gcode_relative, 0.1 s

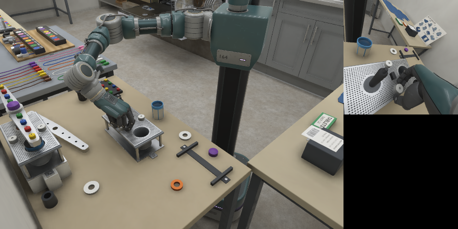R 503 -270 887, -1 0 -100, -22 97 0, 28, tips 15 25 124, 23 68 125, 6 68 125, -10 41 66, -22 39 59. Base. Camera 1062 175 1458, -73 -33 -60, -40 91 -1

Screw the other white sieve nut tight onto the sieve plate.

G91 G1 X0.1 Y-0.3 Z-0.4 A0.0 B0.0 C-1.1 S20.3
M100 (index) 0.0 -1.2 0.0
M100 (middle) 0.0 -1.2 0.0
